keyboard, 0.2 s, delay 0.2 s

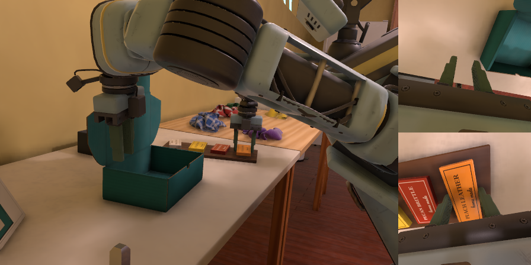R 183 325 1290, 0 100 0, 99 0 -13, 49. L -136 196 696, 5 99 12, 30 -13 95, 30. Base. Camera 1135, 1 21 98, 100 -6 0

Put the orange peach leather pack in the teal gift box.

R> r8 x2
